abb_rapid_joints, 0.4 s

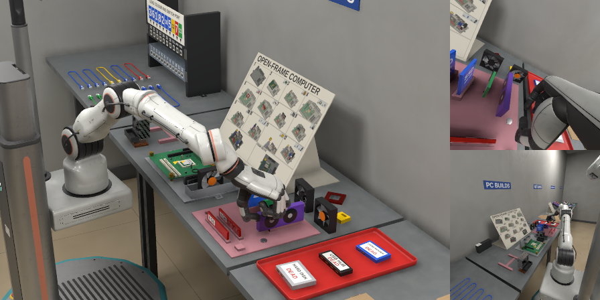R joints 83 44 53 17 74 -88, 291 -732 879, 6 -2 -100, 89 -46 7, 9, tips 24 44 154, 25 89 157, 8 62 105, -14 57 94, -30 55 85. Torso joints 326. Base. Camera -730 -2089 1888, 50 76 -42, 84 -55 0
MoveAbsJ [82.7,44.3,52.7,17.0,74.1,-87.6], vmax, fine, tool0;
g_MoveTo 9.3;
Set_thumb [24.5,44.5,154.3];
Set_index [25.0,88.6,156.8];
Set_middle [8.5,61.5,105.0];
Set_ring [-14.1,56.9,93.7];
Set_little [-30.4,55.4,85.0];
Set_torso [325.9];
Set_base [0.0,0.0,0.0];

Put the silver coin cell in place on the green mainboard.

MoveAbsJ [82.8,45.1,53.6,18.8,72.1,-88.6], vmax, fine, tool0;
g_MoveTo 9.4;
Set_index [24.6,88.6,155.9];
Set_middle [8.2,61.6,105.1];
Set_ring [-14.9,56.9,93.7];
Set_little [-30.2,55.3,85.0];
